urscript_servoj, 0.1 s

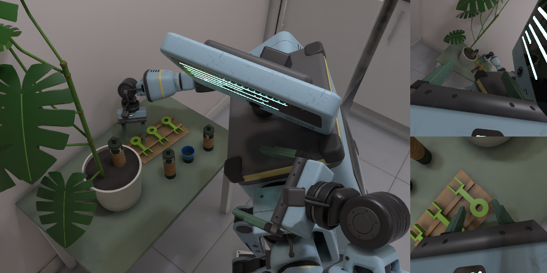R joints 73 33 -42 51 -104 84 -102, 568 -326 45, -9 42 -90, 97 24 1, 60. L joints 96 101 30 134 -33 84 64, 157 256 677, 71 -52 -47, -34 -84 41, 110. Torso joints 384. Base. Camera 224 615 1226, 4 -64 -77, -100 -8 2
servoj([1.2790, 0.5845, -0.7408, 0.8953, -1.8098, 1.4645, -1.7845]) # right
rq_move(116) # right
servoj([1.6780, 1.7704, 0.5215, 2.3332, -0.5729, 1.4667, 1.1096]) # left
rq_move(0) # left
set_torso([0.384])
set_base([0.000, 0.000, 0.0000])

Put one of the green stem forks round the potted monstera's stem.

servoj([1.2769, 0.5679, -0.7467, 0.8561, -1.8143, 1.4425, -1.8097]) # right
